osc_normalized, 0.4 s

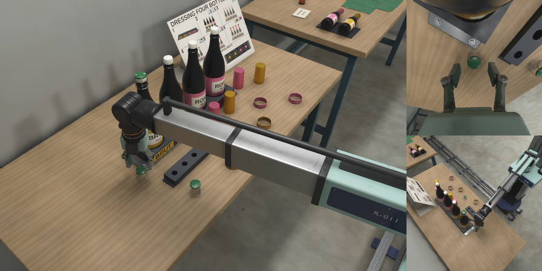R 875 135 70, 0 0 -100, -85 -52 0, 58. Camera 263 581 911, 44 -56 -70, -78 -62 0

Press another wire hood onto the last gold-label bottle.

[0.001, 0.000, -0.181, -0.002, 0.003, 0.003, -0.21]
